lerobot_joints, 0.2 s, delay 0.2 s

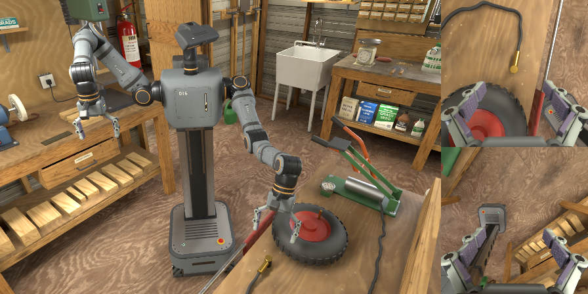R joints 4 145 111 144 -77 12, 402 -338 314, 0 0 -100, 0 -100 0, 106. L joints 59 6 53 17 -93 -33, 728 222 102, 34 -21 -92, -54 -84 0, 106. Torso joints 683. Camera 1312 -5 814, -84 9 -53, 11 99 -1
{"right_j1.pos": 4.2, "right_j2.pos": 145.2, "right_j3.pos": 110.8, "right_j4.pos": 144.2, "right_j5.pos": -77.1, "right_j6.pos": 12.0, "right_grip.pos": 100, "left_j1.pos": 59.0, "left_j2.pos": 6.0, "left_j3.pos": 53.2, "left_j4.pos": 16.9, "left_j5.pos": -92.8, "left_j6.pos": -33.3, "left_grip.pos": 100, "t1.pos": 683.3}

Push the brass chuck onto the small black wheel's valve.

{"right_j1.pos": 4.2, "right_j2.pos": 145.1, "right_j3.pos": 110.8, "right_j4.pos": 144.2, "right_j5.pos": -77.1, "right_j6.pos": 12.0, "right_grip.pos": 100, "left_j1.pos": 62.2, "left_j2.pos": 4.6, "left_j3.pos": 38.3, "left_j4.pos": 16.7, "left_j5.pos": -81.0, "left_j6.pos": -36.9, "left_grip.pos": 52, "t1.pos": 683.3}
